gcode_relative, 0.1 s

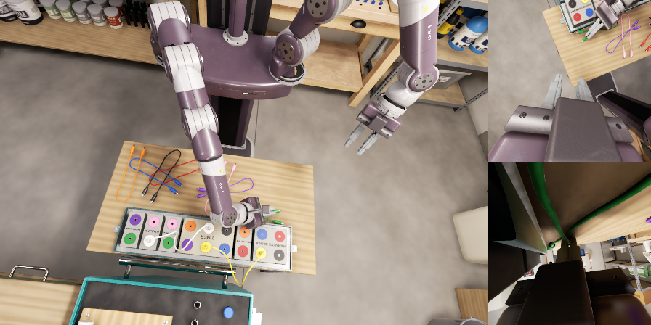R 489 198 18, -25 74 -62, -95 -32 0, 4. L 342 385 292, 39 -24 -89, -55 -84 -2, 30. Base. Camera 706 28 873, -42 6 -90, -8 99 11

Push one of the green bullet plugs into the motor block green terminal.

T1 G91 G1 X0.2 Y-0.5 Z4.0 A0.0 B0.0 C0.0 S19.5
